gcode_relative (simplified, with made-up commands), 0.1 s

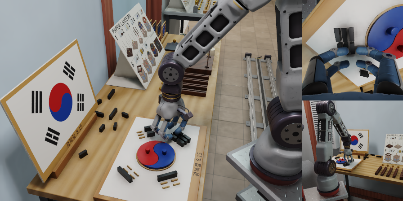R 591 -236 33, -1 0 -100, 98 19 0, 16, tips 18 -16 130, 18 16 131, -18 16 131, -18 -16 130. Base. Camera 1004 362 666, -41 -72 -57, -87 49 0

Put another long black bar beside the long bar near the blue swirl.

G91 G1 X-0.1 Y-2.3 Z5.2
